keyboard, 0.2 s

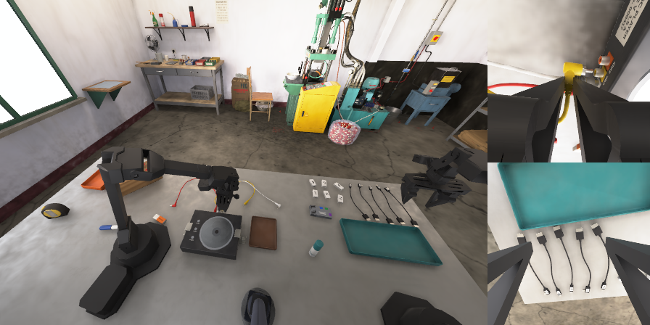R 599 478 331, 4 100 -3, -97 4 25, 66. L -105 628 414, -31 95 0, -4 -2 -100, 7. Camera 676, 0 66 75, 100 0 0

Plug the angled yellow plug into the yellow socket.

L> s1 x5
